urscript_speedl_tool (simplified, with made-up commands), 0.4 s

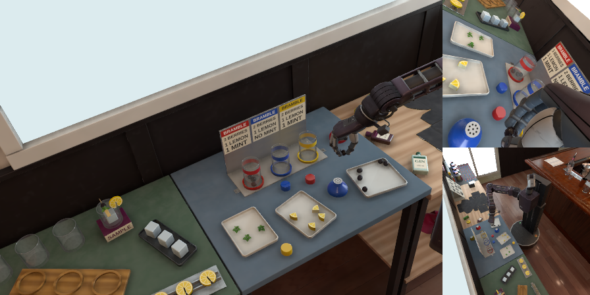R 231 835 909, 0 100 0, -98 0 20, 9, tips 13 28 104, 20 49 105, 6 50 106, -8 35 51, -18 34 47. Base. Camera 966, -9 64 76, 99 14 0

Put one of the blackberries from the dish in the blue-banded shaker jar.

speedl(in_tool([-0.055, 0.224, -0.049, 0.01, 0.01, 0.28]), a=5)
rq_move(255)
set_thumb([0.000, 0.000, 0.000])
set_index([0.000, 0.000, 0.000])
set_middle([0.000, 0.000, 0.000])
set_ring([0.000, 0.000, 0.000])
set_little([0.000, 0.000, 0.000])
set_base([0.000, 0.000, 0.000])
